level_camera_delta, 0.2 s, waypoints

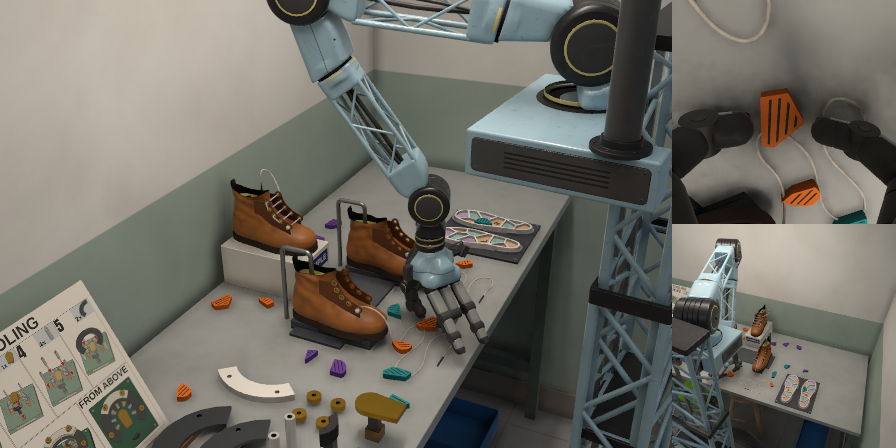R 169 929 1373, 3 100 -4, 54 -5 -84, 43, tips 0 -35 158, 30 125 157, 0 31 160, -30 125 157. Camera 945, -1 45 89, 100 3 0

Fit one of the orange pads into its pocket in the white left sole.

R499504501500502500493t500503500i500500500m500495500r500500500
